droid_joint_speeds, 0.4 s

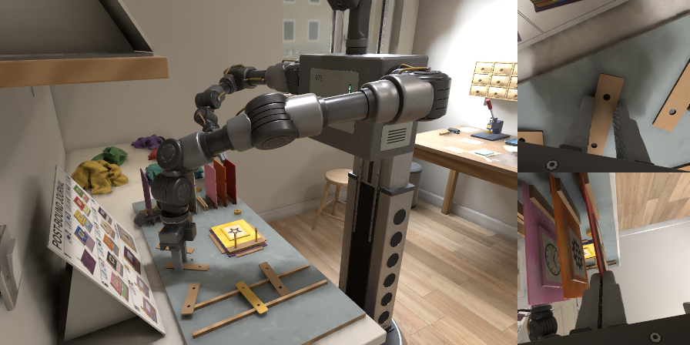R joints 77 81 -97 121 -38 31 45, 370 -294 976, 0 82 -57, -100 -1 -1, 1. L joints 87 -10 -129 40 -60 27 -67, 641 57 845, 0 0 -100, -57 -82 0, 23. Torso joints 764. Base. Camera 790 785 1371, -43 -83 -36, -88 47 -1

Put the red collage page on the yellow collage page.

[0.01, 0.08, 0.11, 0.17, 0.14, 0.09, 0.36, 1.00, 0.24, 0.43, 0.37, 0.92, -0.14, -0.43, 0.29, 1.00, 0.000, 0.000, 0.000, 0.000]
